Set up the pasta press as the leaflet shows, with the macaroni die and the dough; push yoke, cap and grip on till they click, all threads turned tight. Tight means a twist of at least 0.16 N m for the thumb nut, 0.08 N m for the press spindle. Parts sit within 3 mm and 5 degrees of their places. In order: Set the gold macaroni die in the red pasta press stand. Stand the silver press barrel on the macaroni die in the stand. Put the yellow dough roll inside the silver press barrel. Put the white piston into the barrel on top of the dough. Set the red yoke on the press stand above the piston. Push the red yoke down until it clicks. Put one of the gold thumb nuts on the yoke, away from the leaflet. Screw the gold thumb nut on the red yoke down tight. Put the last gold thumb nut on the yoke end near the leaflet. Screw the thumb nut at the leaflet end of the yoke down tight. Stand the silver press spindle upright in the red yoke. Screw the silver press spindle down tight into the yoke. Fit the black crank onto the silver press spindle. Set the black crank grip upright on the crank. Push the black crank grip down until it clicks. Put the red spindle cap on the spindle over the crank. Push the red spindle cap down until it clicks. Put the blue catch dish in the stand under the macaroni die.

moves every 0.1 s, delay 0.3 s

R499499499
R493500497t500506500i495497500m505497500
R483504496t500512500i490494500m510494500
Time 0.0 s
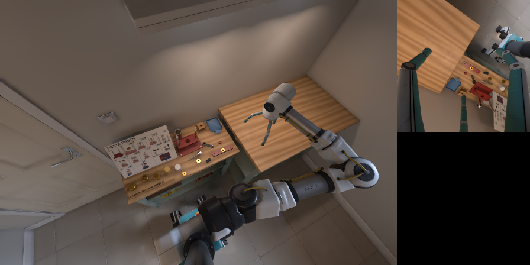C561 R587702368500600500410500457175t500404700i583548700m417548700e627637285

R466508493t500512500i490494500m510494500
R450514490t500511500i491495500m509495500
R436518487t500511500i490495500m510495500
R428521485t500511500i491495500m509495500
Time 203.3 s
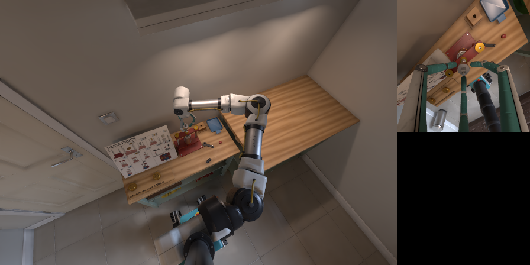C561 R476727389500600500582500442038t500475700i522512699m478512700e560639356

R500499498500498500500t500511495i485490493m514492494
Rm513493495
Ri486490494m513494495
R499498498
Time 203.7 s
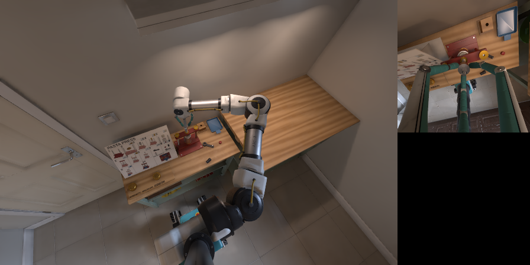C561 R476727389500600500592499461028t500479699i518511700m484509699e560640356

R499498498500513500500
R499498498500536500500e498496500
R499498498500558500500
R499498499500571500500
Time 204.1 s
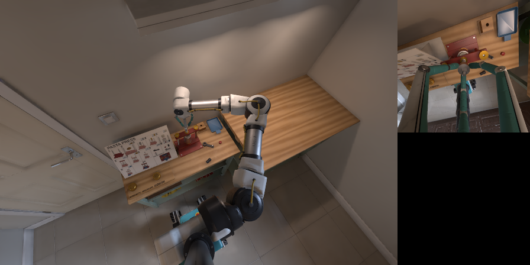C561 R476728389500600500592500461027t500480699i518511699m484509699e560640356

R500499499500577500500e501495499
R500499498500579500500
R500498498500579499500t500512497i483490494m514492495
R500498498500579499500t500514496i481488493m516491494e500495499
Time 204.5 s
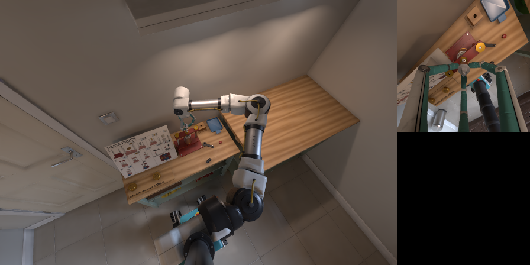C561 R476728389500600499553499415027t500480699i518510699m485509699e560638356

R501498498500579499500t500517495i479487492m519491493
R501498498500579500500e500494499
R500499497500579500500i480487492
R500499497500579500500e499494499
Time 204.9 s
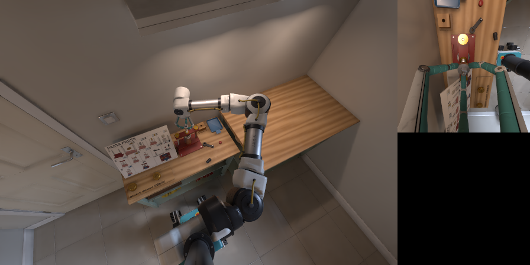C561 R476728389500600499468499405027t500479699i518510699m484508699e560637355

R500499496500579500500
R500498496500579500500
R500498496500579500500e498493499
R500499496499579500500e497492499
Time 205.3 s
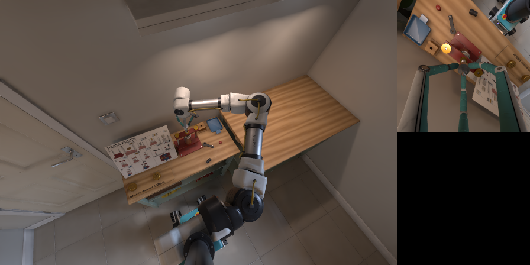C561 R476728390499600500407499464026t500480699i517510699m484509699e560635355

R499499496499579500500
R499499496500579500500t500515495i481485491m520489492
R499498496500579500500e497493499
R498498496500579500500e496493499
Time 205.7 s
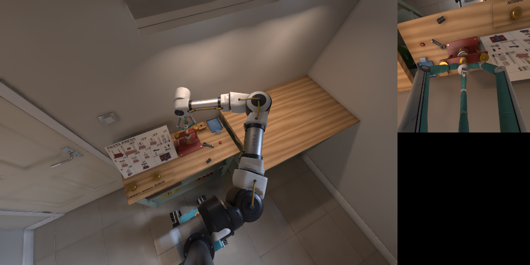C561 R477728390499600500413499549026t500480699i517511699m484509699e559632354

R498498496500579500500e496492499
R498498497500579500500e496493499
R498498497500579500500
R498498497500579500500e496493499
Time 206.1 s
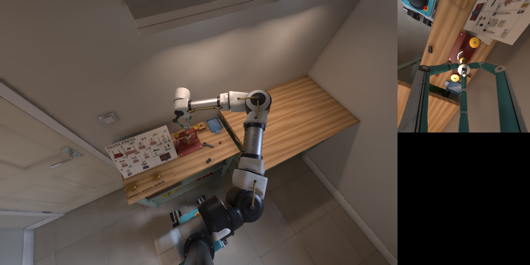C561 R476729389500600501483499598026t500481698i518511699m484509699e558630354

R498498497500579500500
R498498498500579500500e496491498
R498498498500567500500t500507498i489492496m510494497
R498498498501546500500t500499500i499500500m500499500
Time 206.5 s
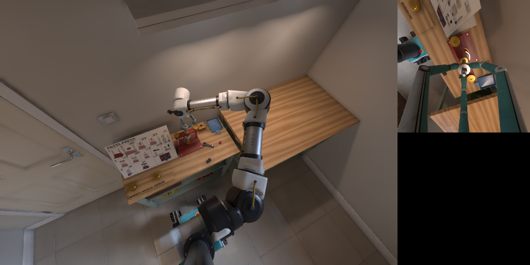C561 R476729389501600500565499576026t500481698i518510699m485510699e556627354

R499498498501512500500i500501500m499500500
R499498498500474500500t500499500i501501500m498501500e504503500
R500499498500445500500t500498500i501500500
R500499499500430500500t500497500i502500500m498501500
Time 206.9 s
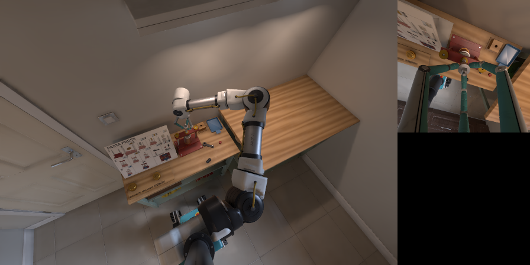C561 R476729389501600500598499519029t500479699i519511699m484510699e555625354

R500499499500424500500i503501500m498501500e506511502
R500499499500422500500
R500499498500421500500t500499500i501500500m497502500e506509501
R500499498500421500500t500498501
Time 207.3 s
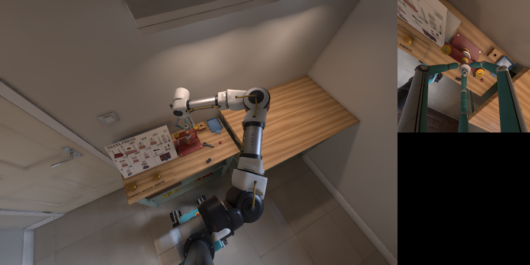C561 R476729389500600500573499568034t500477699i521512699m481511699e556628354

R499499498500421500500t500498501i500500499m497501500e505509501
R499499498500421500500t500498501i500501500
R499499499500421500500t500499500e505509501
R500498499500421500500
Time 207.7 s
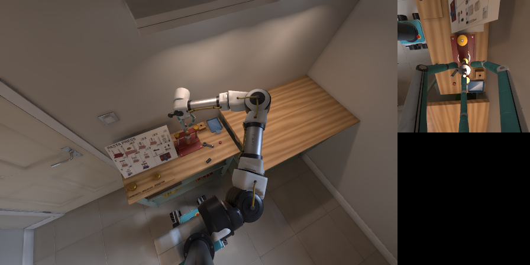C561 R476729389500600501495499600039t500475699i523513699m478513699e558630355

R500499499500421500500e503507501
R500499499500421500500
R499498499500421500500
R499499498500421500500e502507501
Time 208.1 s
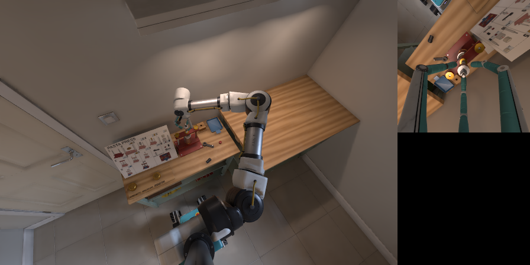C561 R476729389499600500420499560041t500473699i523514699m477513699e559633355

R500499498500421500500
R500499498501421500500
R499498499501421500500e501506501
R499498499500421500500
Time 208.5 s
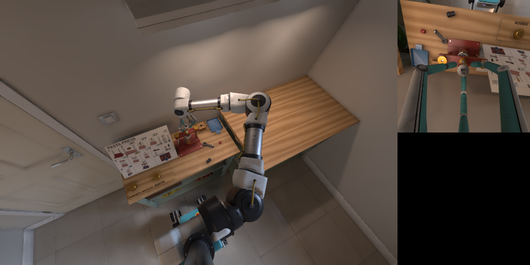C561 R476729389499600499403499476041t500473699i523514699m477513699e559635355

R499499499500421500500e500505501
R499499498500421500500
R499499498501420500500e503505500
R500499498501420500500
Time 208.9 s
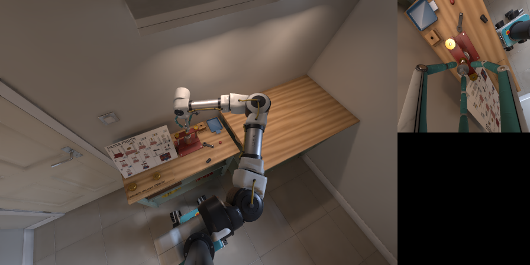C561 R476729390500600499456499410041t500473699i523514699m477513699e560637356

R500499498500421500500
R500499498500421500500e502504500
R500498499500433500500t500505500i495497500m505497500
R500498499500455500500t500511500i491494500m509495500
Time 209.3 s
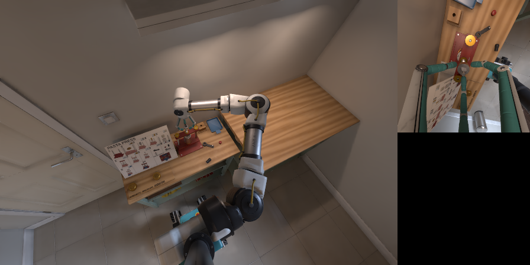C561 R476729389500600500542500409041t500473699i523514699m477513699e560639356

R499498498500476500500t500507500i494496500m506497500
Rt500504498i494496498m506497498
R499499498500496500500t500510496i486490494m512493495
Rt500511496i485490494m513493495
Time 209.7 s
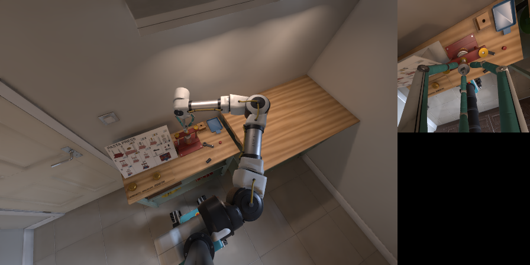C561 R476729390501600500590499456029t500479700i519512700m483510700e560639356

hold
Ri487490495
R499498498500504500500
R499498498500523500500
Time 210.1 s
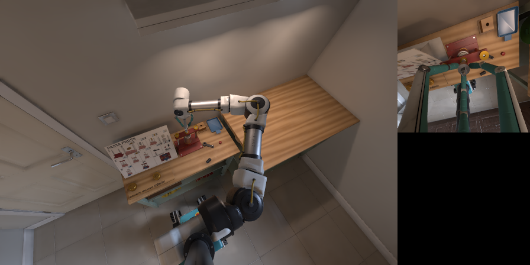C561 R476729389501600500592499461027t500480699i517511699m484509699e560640356

R499499498500545500500e500499500
R500499498501562500500
R500499499501570500500e501496499
R500499498500573500500
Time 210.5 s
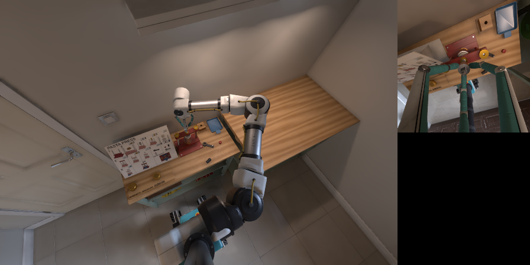C561 R476729389500600499582499443027t500480699i518511699m485510699e560640356

R500499498500574500500t500513496i484489493m512492495
R500499498500575500500t500511497i486490494m510493496e501496499
R500499498500575500500t500513496i484489494m512492495
R500499498500575500500t500512497i486490495m512494496e500494499
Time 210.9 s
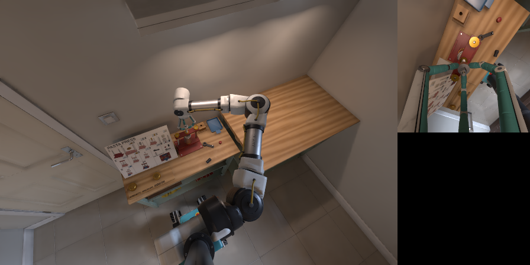C561 R476729389500600500518500402027t500479699i518510699m485509698e560638356

R500499498500574500500t500514496i484488494m515493495
R501498498500574500500t500516495i482487493m517491494
R501499497500574500500t500517494i481486492m518490493e500495499
R500499497499575500500
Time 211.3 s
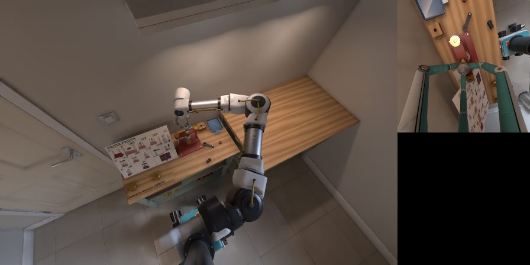C561 R476729390499600500439500421027t500479699i517510699m484509698e560637355

R500498497499575500500t500516495
R500498497500575500500e498493499
R500498496500574500500
R500498496500574500500
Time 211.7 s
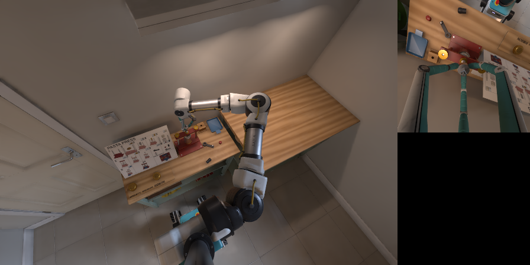C561 R476729390499600500400499491026t500480698i517510699m484509699e560635355

R499499496500571500500m517487493e499495499
R499498496500553500500i479489492m515484493e497496500
R499498496500533500500i478491492m514482493e498497500
R499498497i478495492m513478492
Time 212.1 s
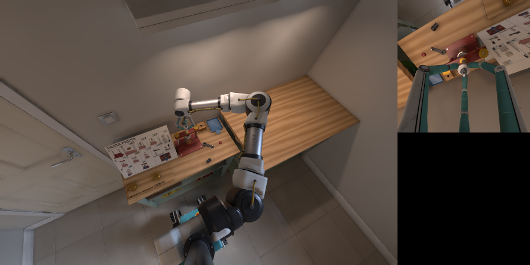C561 R477730390499600501426499567027t500480698i519507699m486513698e559633355

Ri478496492m512477492
Ri477497492m511476492
hold
Ri477499493m511474492
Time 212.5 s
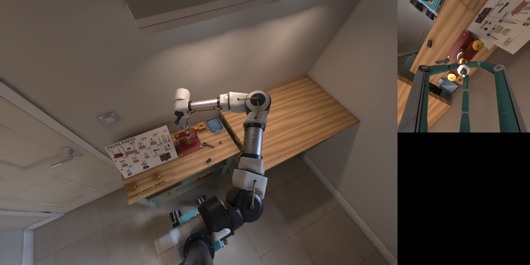C561 R476730389500600501447499585026t500480698i518505698m487514698e559632355

Rm510473492
Rt500507498i488499497m507490497
Rt500501500i500499500m501500500
Rt500499500i501500500m502503500
Rt500498500i501500500m501502500
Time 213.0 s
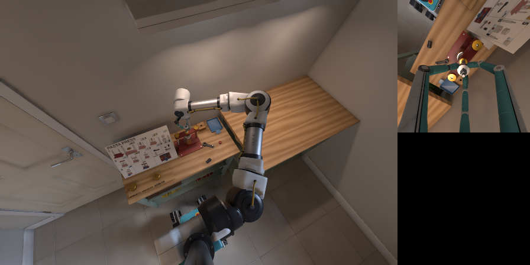C561 R476730389500600501448499585027t500480698i518506699m483512699e559632355

Rt500497500i501501499m500501499
Rt500497500i502501499m499501499
Rt500495501i505505500m494501500
Rt500496501i504505501m493500501
Rt500497501i503505501m495499501
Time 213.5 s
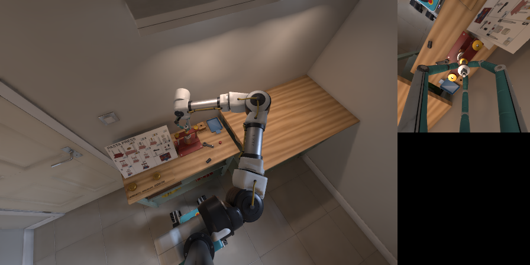C561 R476730389499600501448499585033t500477698i520507698m483516699e559632355

Rt500498500m498498500
R500493498500501500500m499499500
R500484498500502500500t500499500i500501500m499499500
R500468499499504500500
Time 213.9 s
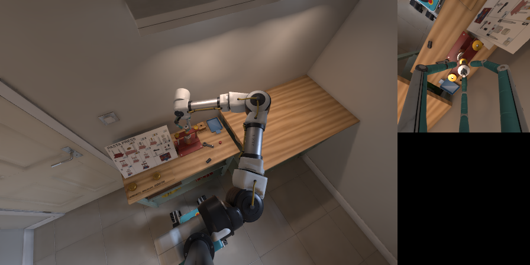C561 R476730390499600501448499585043t500473699i525513699m476515700e559632355

R500452498499506500500
R509449497499509500500e512480491
R527461494499512500500e528485487
R543486491499514500500e541498486
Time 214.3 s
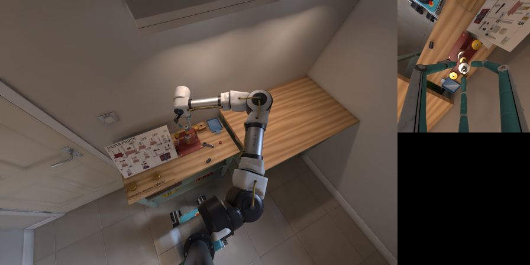C561 R477722389499600500451500587044t500472699i524514699m476514699e560629354

R553515490498513500500e548512486
R556536490498512500500e549522486
R556548490498511500500e548527485
R555552489499511500500
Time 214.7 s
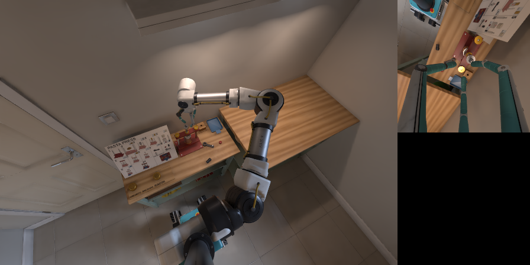C561 R488715388499600499464500593044t500472699i524514699m476514699e571627350

R555552488499511500500
R553554489499511500500e544536480
R551556490499511500500e539537480
R543560494499511500500e528535485
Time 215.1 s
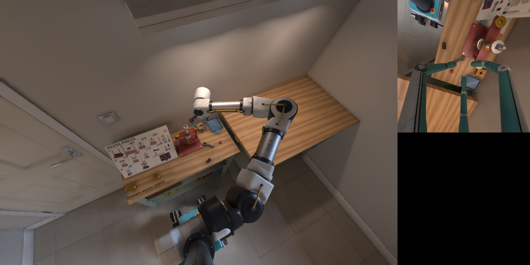C561 R505731385498600497475502597044t500472699i524514699m476514699e585635344

R531566498499512499500
R514569504499512499500e496532506
R497571510499512499500
R483570514499511500500
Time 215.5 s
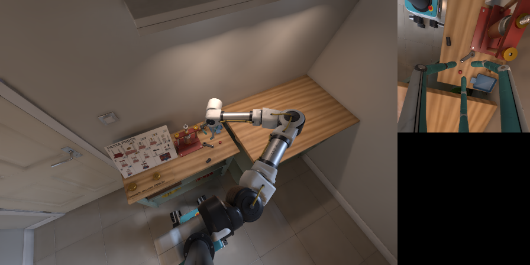C561 R519750383498600496488504599044t500472699i524514699m476514699e594646340

R475568515499511500500
R474561514500509500500
R477551512500508500500
R482537509
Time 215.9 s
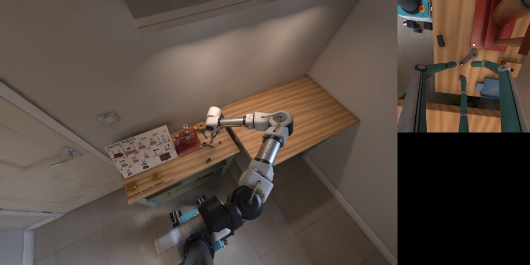C561 R517773387498600494501506600044t500472699i524514699m476514699e585656346

R489522505501504501500
R494511502
hold
R499500499500500500500
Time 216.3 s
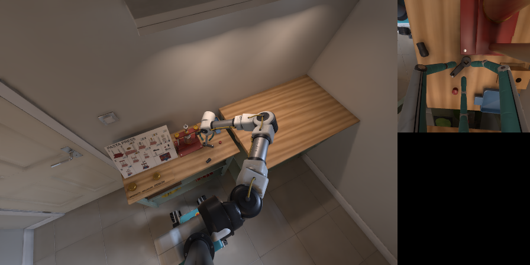C561 R511788390498600493508507599044t500472699i524514699m476514699e576663351

hold
hold
hold
hold
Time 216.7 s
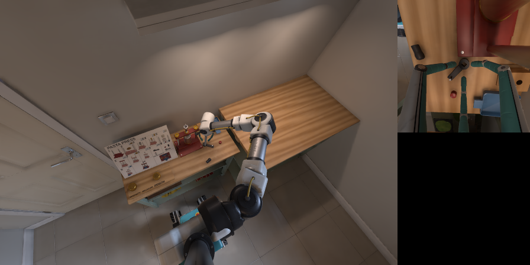C561 R511789391497600494509506599044t500472699i524514699m476514699e575664351

hold
R500499499
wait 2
R500506499500502500500e495502502
R500514499500503500500
R500521499
R500524499t500502500i498499500m502499500
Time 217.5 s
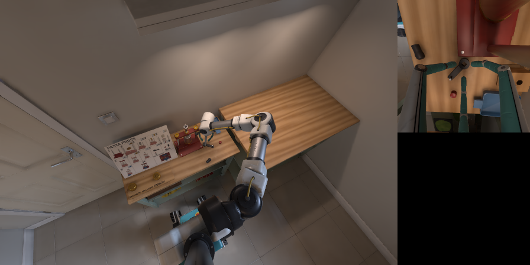C561 R511789391497600494509507599044t500472699i524514699m476514699e574664352

R499519499t500508500i493496500m507496500
R499511499t500511500i490495500m510494500
R499504499t500502499i497499499m504498499
Rt500506497i491494496m508495496
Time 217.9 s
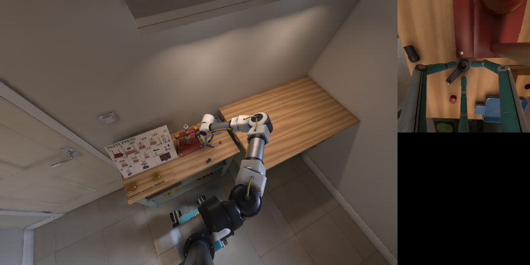C561 R511797391497600493512507599038t500475699i522512699m478513699e571667352

Rt500513495i483489493m516491493
Ri485490495m514492495
Rt500512497i486490495
R500499498
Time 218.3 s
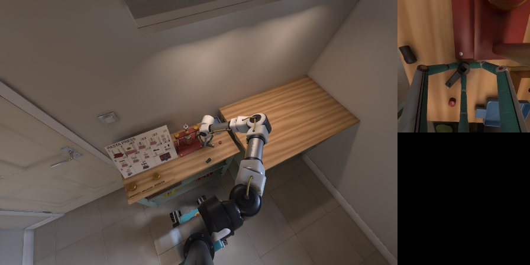C561 R511798391497600494512507599029t500478698i518511698m483510698e571668352

hold
Ri486489495
hold
R500500498
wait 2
R501489498t500515496i483487493m516490494
R502477497500499500500t500517495i480485492m519488493
R508458494500496500500t500515495i483486493m516490494e521477494
R514443490501493500500t500511497i487489495m512492496
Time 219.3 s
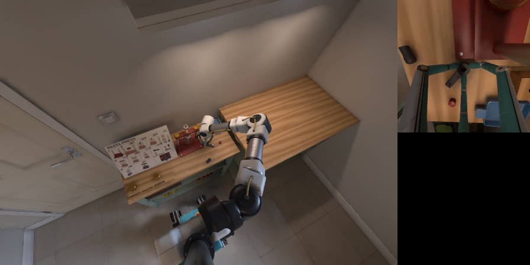C561 R511798391497600494512507599029t500478698i518511698m483510698e571668352

R521433485500489499500
R525428483500487499500
R525426482500486499500t500514496i484487494m514490495
R522425483500485500500t500516495i481485492m517489493
